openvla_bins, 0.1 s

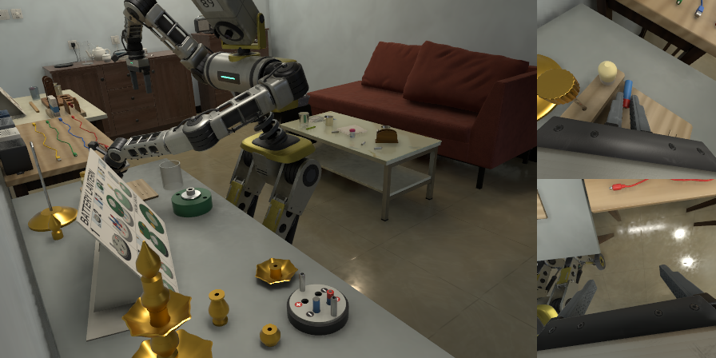R -523 -375 1754, 6 91 40, -66 -27 70, 110. L -565 17 1444, -53 51 68, 57 -38 73, 13. Base. Camera 614, -6 -91 -41

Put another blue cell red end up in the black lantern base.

128 128 128 128 128 128 255 139 121 123 137 120 115 0 128 128 128
